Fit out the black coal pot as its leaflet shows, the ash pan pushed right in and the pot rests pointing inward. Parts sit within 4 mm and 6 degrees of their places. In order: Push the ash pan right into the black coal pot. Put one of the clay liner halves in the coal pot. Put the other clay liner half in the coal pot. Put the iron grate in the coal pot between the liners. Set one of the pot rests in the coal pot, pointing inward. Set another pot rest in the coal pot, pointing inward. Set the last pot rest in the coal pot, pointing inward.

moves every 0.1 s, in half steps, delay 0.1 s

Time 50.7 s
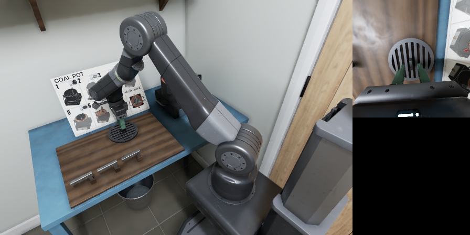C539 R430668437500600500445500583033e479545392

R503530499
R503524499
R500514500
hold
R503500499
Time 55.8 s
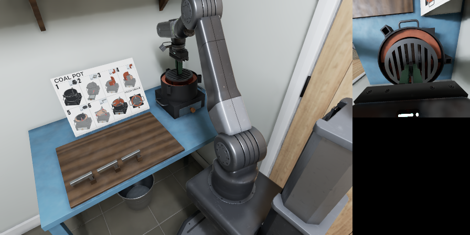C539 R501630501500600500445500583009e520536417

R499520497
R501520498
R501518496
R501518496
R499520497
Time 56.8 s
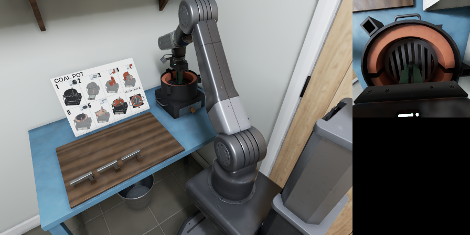C539 R501648501500600500445500583009e517542423

R501544498
R501530496
R501516496
hold
hold
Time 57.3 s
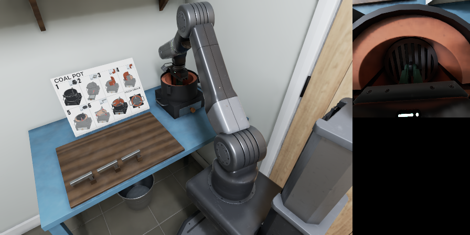C539 R501656501500600500445500583009e516545426

hold
R501498498500500500519
hold
hold
hold
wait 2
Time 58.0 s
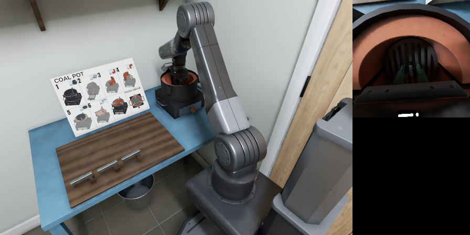C539 R501656501500600500445500583028e516545426

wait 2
R499478497
R499454497
R501428498
R501414496
R501406498
R498410493
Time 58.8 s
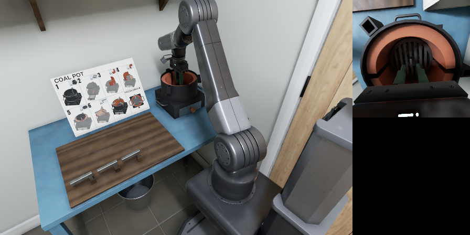C539 R501640501500600500445500583028e519539419

R485432466
R472458435501500498503
R461484410
R456502398501500498504
R456510394
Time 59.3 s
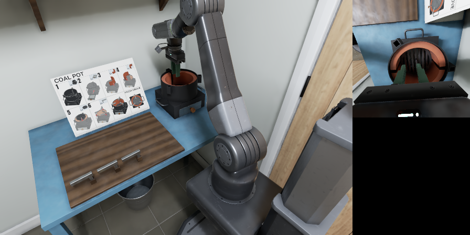C539 R495628487501600501445500583028e519529404

R454512393
R455516396500500500500
R455522396501500498500
R455526396
R455526396500500500500
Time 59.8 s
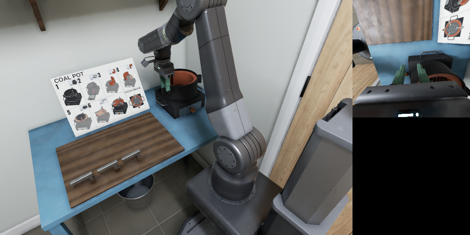C539 R482633459503600502445500583032e516522389

R457526396500500500500
R459528397
R458528399501500498500
R456528398501500498503
R454528398
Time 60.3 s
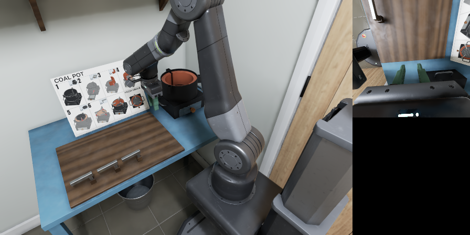C539 R470641431504600503445500583032e512520377

R456528398500500500500
R456528398
R456530398500500500500
R458530399
R459530403500500500500
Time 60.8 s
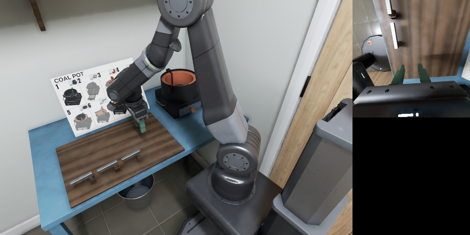C539 R458649404505600504445500583035e505521367

R467538425
R477546447
R489540474
R497528491
R500514500
